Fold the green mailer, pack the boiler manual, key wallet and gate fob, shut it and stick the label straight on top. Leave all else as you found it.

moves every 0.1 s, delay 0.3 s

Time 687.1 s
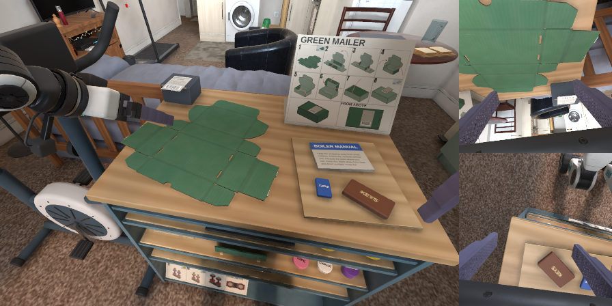C544 R598577291500600500400500510128e633508224 L451571356528567569406506532128e377557269 E505544

R485502504502510509500e502503495
R482501505502513511500e503507494
R478501506502516514500e503509493
R475499508502519516500e504511492
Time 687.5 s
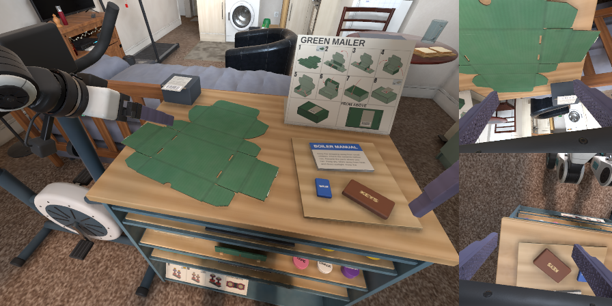C544 R594578292489599503403489522128e633510222 L451571356528567569406506532128e377557269 E505544

R472496511501521519500e504513493 L500500500
R470493513500522522500e504515493
R468488515498524524500e505518493
R466484517496526527500e505519493
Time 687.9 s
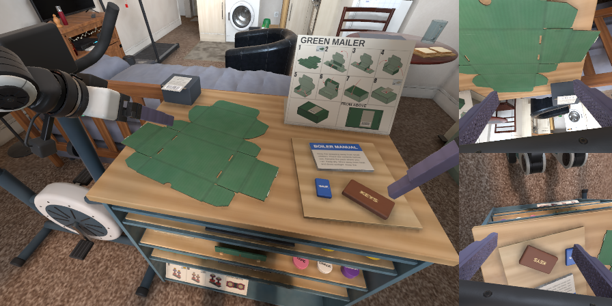C544 R583578296468594512419466547128e635515219 L451571356528567569406506532128e377557269 E505544

R466479519494527530500e504520494
R468474521492528532500e504524494
R470469524489528535500e504525495
R473465526486527538500
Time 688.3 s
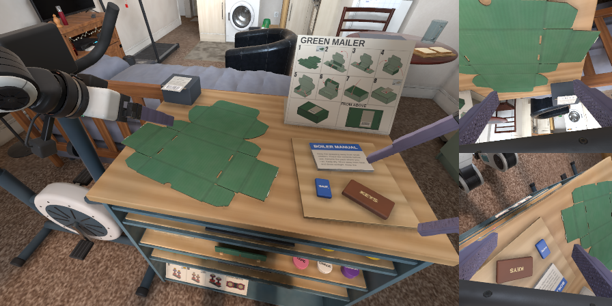C544 R570572302443579524455446571128e636520217 L451571356528567569406506532128e377557269 E505544

R477461527482526541500
R482459529479525544500
R487459530477523546500e501529506
R493460531474520547500e500531508
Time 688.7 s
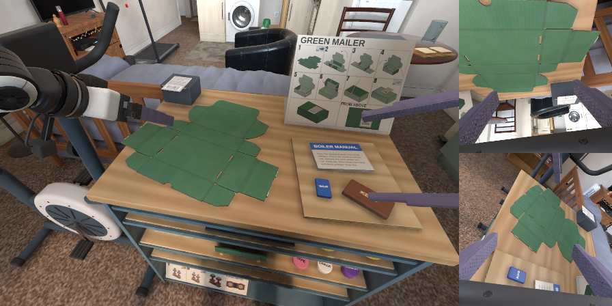C544 R556555314420542543527461588128e638532216 L451571356528567569406506532128e377557269 E505544

R498462532471516549500e498528514
R501468532469514550500
R503476533467511551500
R503485532465508551500
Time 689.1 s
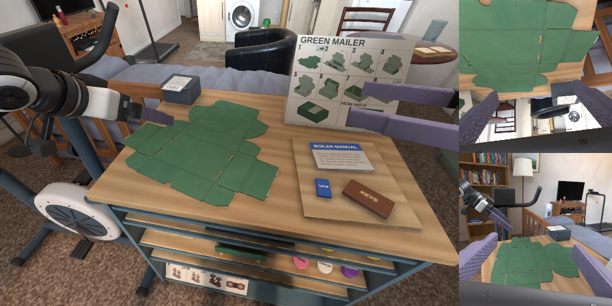C544 R552537328420503560558531576128e638544220 L451571356528567569406506532128e377557269 E505544

R501493532464506550500
R497502531462504550500
R492511529461503549500
R487518526461502546500e489514529
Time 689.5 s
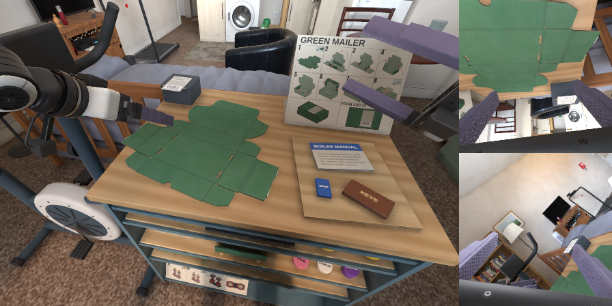C544 R554530341434484573522589540128e636552226 L451571356528567569406506532128e377557269 E505544

R480523523461502544500e488509532
R474526521461502542500e486505535
R467528517461502539500e484501538
R462527512462503534500e481497541
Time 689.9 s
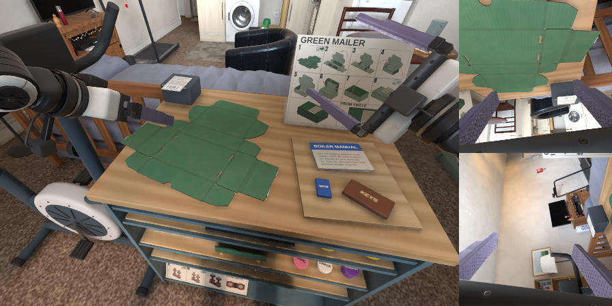C544 R547537354450490586445581477128e631560242 L451571356528567569406506532128e377557269 E505544

R457526506462504529500e477491544
R455526500463505525500e474485544
R455526493465507519500e474478542
R459526486467508514500e471475539
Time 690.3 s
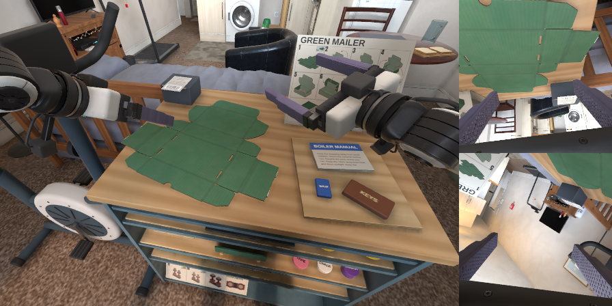C544 R531549360453515587415518451128e622560260 L451571356528567569406506532128e377557269 E505544

R465525481469510509500e470472535
R473524477472512505500e471469530
R481522474476514501500e470467526
R489520474479515498500e471467522 Le500500500
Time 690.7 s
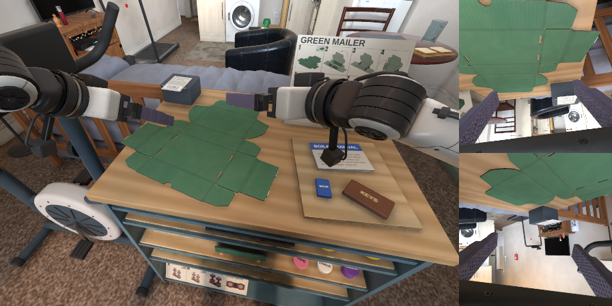C544 R514560356455543579411477462128e613553274 L451571356528567569406506532128e377557269 E505544

R496517475482516495500e472467517 Le500500500
R503513477486516493500e474467513
R508509479490516492500e474471510
R511505481493516492500e476473507
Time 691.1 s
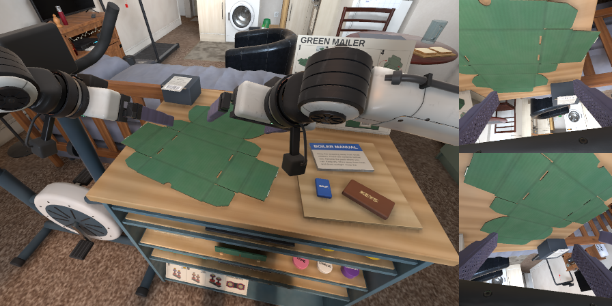C544 R507569345472568567406468493128e600539285 L451571356528567569406506532128e377557269 E505544

R513502483495516492500e477475505
R514500485497514492500e479478503
R514498488499512492500e483480501
R514496490500511493500e486483500
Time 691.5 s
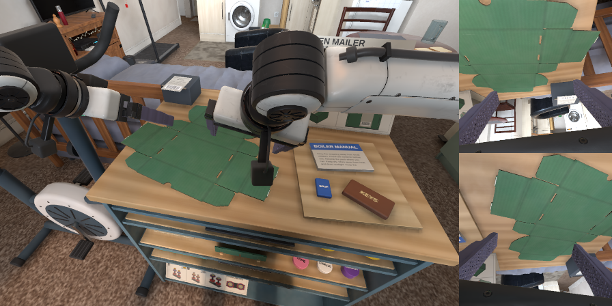C544 R511573335500580561405482524128e586523290 L451571356528567569406506532128e377557269 E505544

R512496492500509495500e488485499
R509497494500507496500
R506497496501505497500
R503498498501503498500
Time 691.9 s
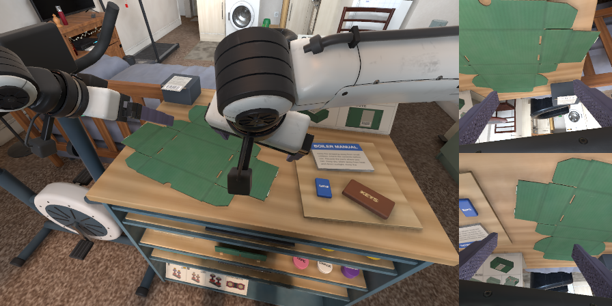C544 R517571330518579559409491540128e580515290 L451571356528567569406506532128e377557269 E505544

hold
hold
R499504507499500500494e499494498 L501504508498500501494
R498510515498500501483e498492498 L501509518496500501483
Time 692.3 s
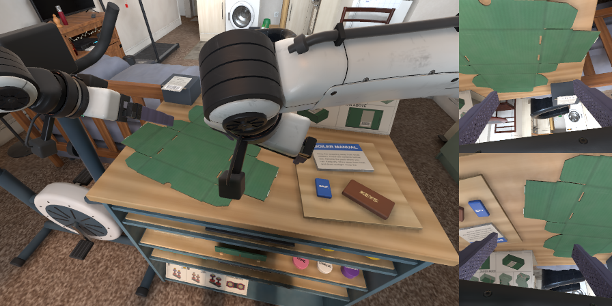C544 R519570329524578558411494545128e578514291 L451571356528567569406506532128e377557269 E505544

R497516524496500502500e498501501 L502515528493500502500
R495519531496499502470 L503519536492500503470
R494523536496499502500 L503521540491500503500
R494524538495500503488 L503521542490500503484
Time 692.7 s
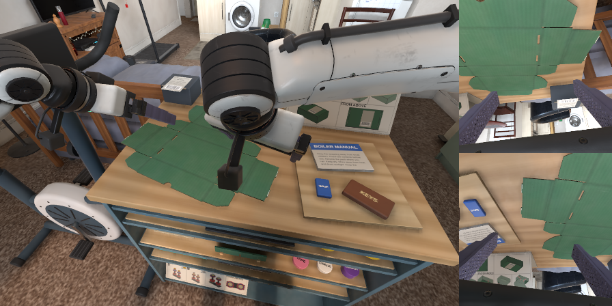C544 R518573333523579557411494545118e577512290 L451574362527570566406506532128e379558272 E505544

R495525538495500503500 L503522542490500504500
R496526537496499503494 L504523542491500504493
R499528534498499502500e488517505 L505526539494500503500
R502529529499499501500 L507529534496500502500
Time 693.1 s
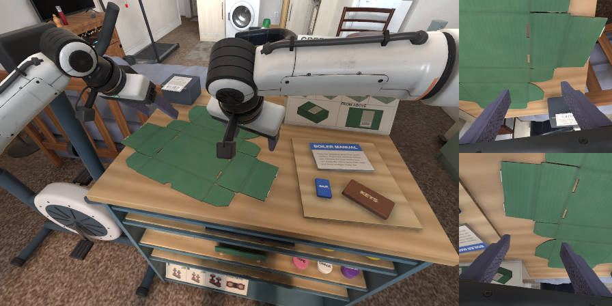C544 R516585351520585549411495546086e573521294 L453585382523582552405507532087e397559290 E505544

R504526522499499501500 L506527525498500501500
R505521514 L506521516
R503511507 L503511508
hold
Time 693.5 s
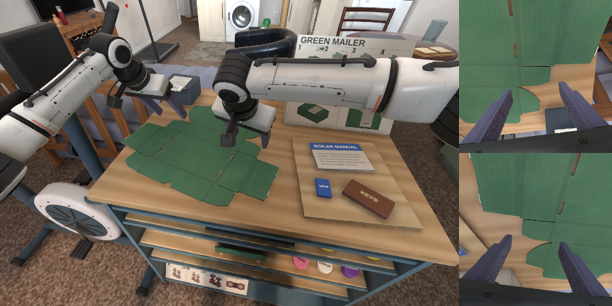C544 R516595363519587546411495545080e569526295 L455595395521587545406507532080e410557298 E505544

hold
L500500500
R500501500 L500501501
R501506501 L501506502
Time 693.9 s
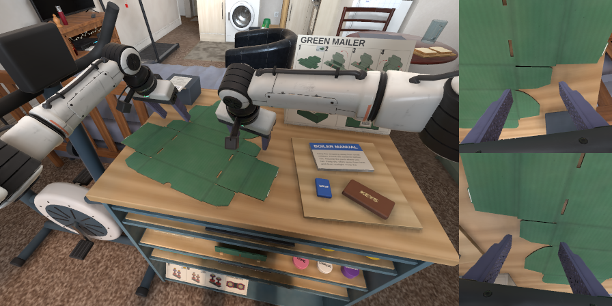C544 R517599366518587546411494545080e568530296 L456599398521586546405506532080e414558300 E505544

R502511502 L502510502
R502512502 L502512502
R501510501 L500510501
R500509500 L500509500
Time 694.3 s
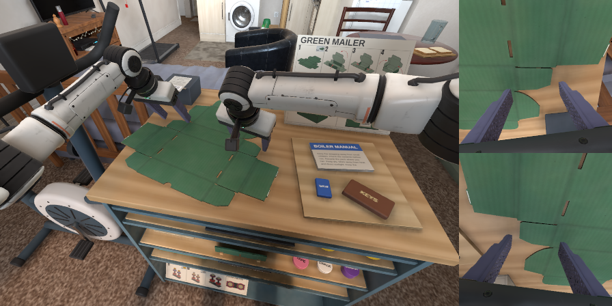C544 R518602367518587546411494545080e568532296 L457602399521586546405506532080e415558300 E505544

R499507500 L500507500
R499507500 L500506500
L500507500
hold
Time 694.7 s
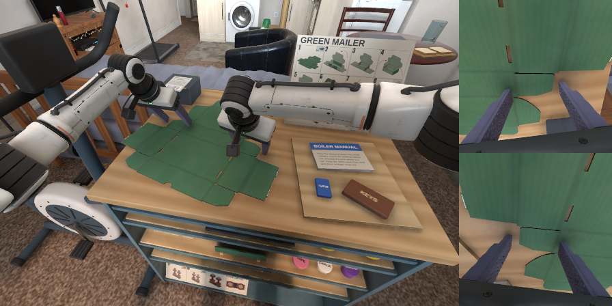C544 R518605367518586547411494545080e568534296 L457605399521586546405506532080e416560300 E505544

hold
R495505501 L504504498
R492503503 L507502496
R489502504 L509502494
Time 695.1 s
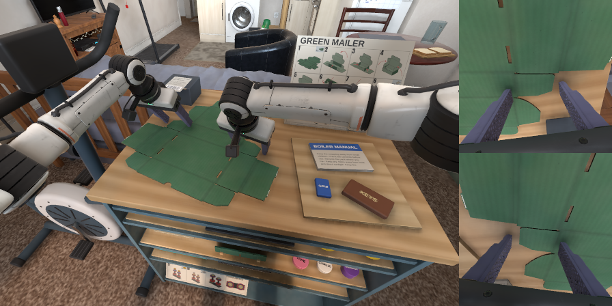C543 R518605367519586547411495545080e568534296 L457605400520586547405505532080e415560300 E505544

R490501504 L509501495
R492497503 L506497497
R494492502 L505492498
R493486502e498490500 L507486498
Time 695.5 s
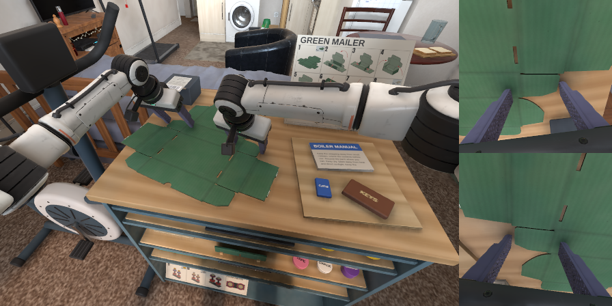C544 R516605368520587546411496546081e564534296 L459605398520586546405505532081e415561299 E505544

R491484503 L509484497
R489484504 L511485496
R489487504 L511488496
R496495500 L505495499
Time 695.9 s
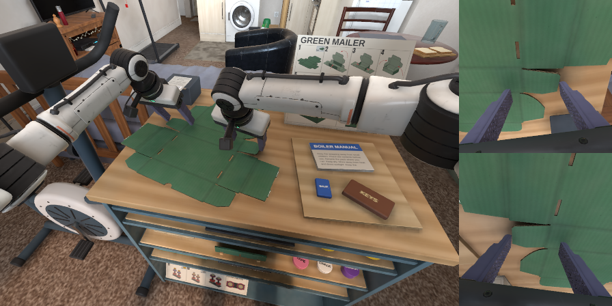C544 R515600369520587546411496546082e563531296 L460600397520586547405505531081e415559300 E505544

R504504496 L497504503
R508511496 L492512505
R508514496 L491514505
R504514498 L495513502
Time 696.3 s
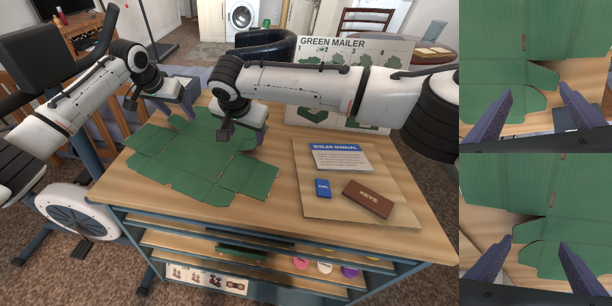C544 R514597369519587546411495545080e562530296 L461597397520586546405505532080e416558300 E505544

R500512501 L501511499
R494506502 L506506497
R492500503 L508500496
R492493504 L507493496
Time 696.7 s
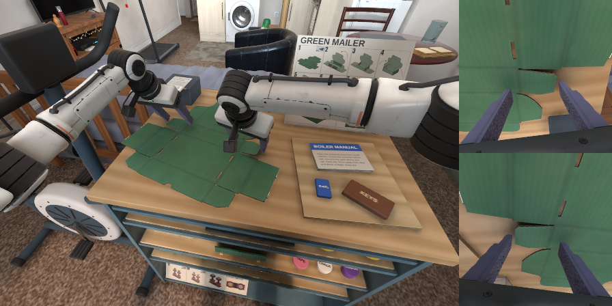C544 R516604368518587547411494545080e567533296 L458603398521586546405506532080e415560299 E505544

R490487504 L509488496
R488484504502499504500 L512486495498501497500
R486484505503499506484e502491499 L514486494497501494485e500493502
R486486505504499508500 L514487494497503492500
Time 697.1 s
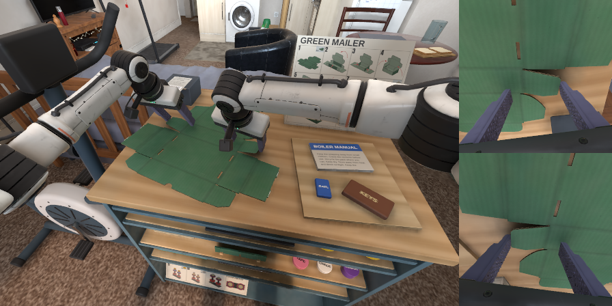C544 R515602369519587546411496546082e564533296 L460602397520586547405505531081e415560299 E505544

R488488505505500509470 L512489493497504491469
R490492505505500510500 L510491493496504490500
R489495506505500510500 L512496492496504489500
R486501508505500510500 L515501492496504489500
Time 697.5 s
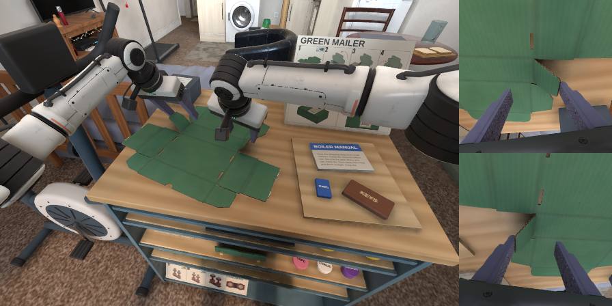C544 R510595371510586551412484545051e565530296 L465594394530586542407515534072e415557300 E505544

R482505509505500510500 L517505491496505489500
R484512508504500509500 L517512491496504491500
R486517507503500507500 L514518492496503494500
R491518505503500505500e498510501 L509519495497502496500
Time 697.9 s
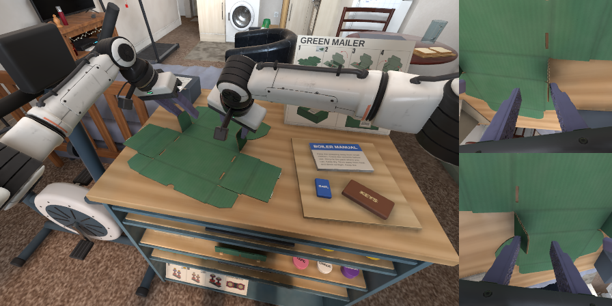C544 R504594373499583556415470543051e568532296 L470594391544582536413530538050e415559300 E505544

R495515503 L505516497499501497500
R498509501 L502510499
R499504501500499500513 L500502500499500500514
R500489500498499498500 L499488501500499503500
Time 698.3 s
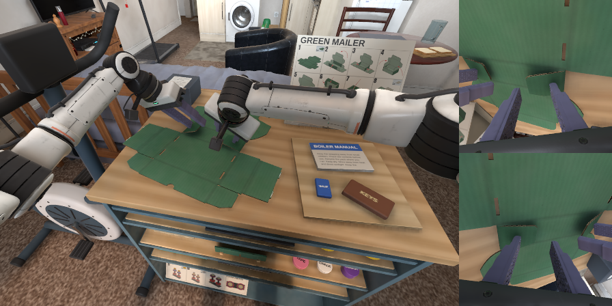C544 R499600376492579561418460542051e568537296 L475601388553579530418540540050e416564298 E505544

R501473498497500496526 L497471501502498505527
R502463489496500493500 L489462496503496507500
R504466478495500490506 L480466490504495510522
R503479466495500490500e496476498 L471480484504496511500e473492491
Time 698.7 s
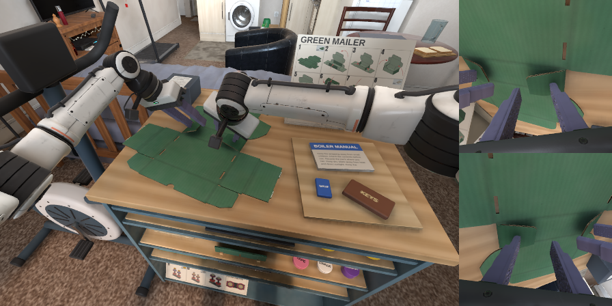C544 R499595376495581559417464542074e566533296 L475595388550581532416536540058e416561299 E505544

R503493457495500490500e500482498 L464493479504496510500e467498485
R504502454496500491500e499489499 L461502476503496509500
R503508454496500492500e499493499 L461508475502497508500
R501512455496500493500 L464513473502498506500
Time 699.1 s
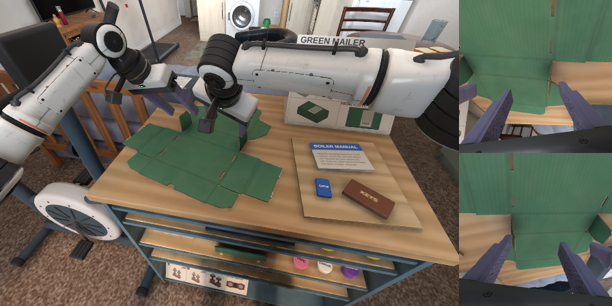C544 R500585364505584553413477544080e565526295 L465585383536584540409522536080e408558297 E505544

R498516455496501494500 L467515472501499505500
R495519457497501496500 L470518472500499504500
R493520462498500497500 L475519473500500503500
R494517470e490505501 L481516478
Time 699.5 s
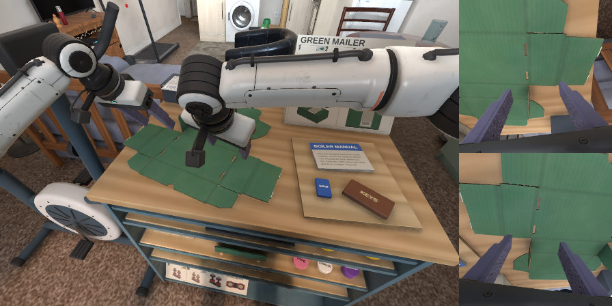C544 R501590342515586548411491545080e564523295 L447590370524586545406509532080e390561283 E505544

R495513478e492501500 L486512484500500501500
R498507489e495501500 L493507491
R499502497e498501500
R500500500499500500500e499500500
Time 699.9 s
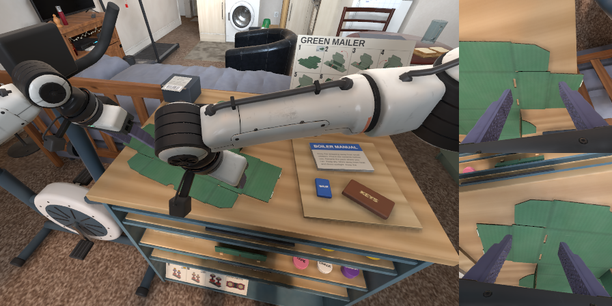C544 R498597328518586548411493545080e560525295 L438597360521586546405506532080e380561272 E505544

R500500500e499500500
Re500500500
hold
R500502500 L500502500
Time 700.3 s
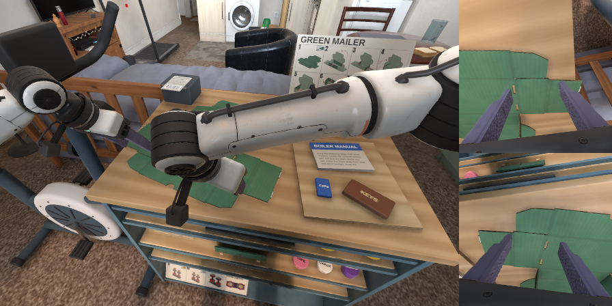C544 R498598327518587547411494545080e560525295 L437597359521586546405506532080e379561271 E505544

R501508498 L502509497
R503515496 L503515495
R502516497 L502515496
R500512499 L502512498
R496508501 L504508498
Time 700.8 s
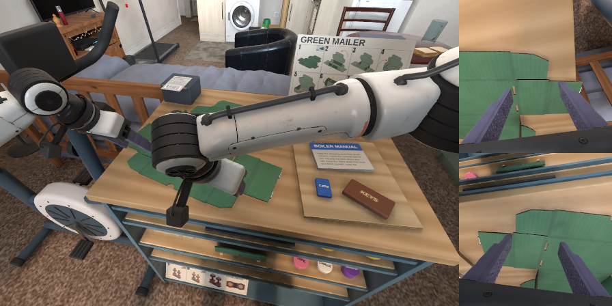C544 R498600326518587547411494545080e560527296 L438600358521586546405506532080e379562270 E505544

R493504503 L507505497
R492502504 L507502497
R492501505 L507501497
R494497504 L506497497499500499500
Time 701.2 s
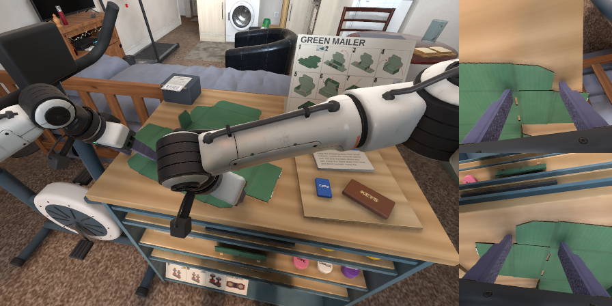C544 R498604326518587547411494545080e559529296 L439604357520586546405506532080e379563269 E505544

R494492503 L506492497
R493486503 L508487497
R492484504 L510485496
R490484505 L512486495
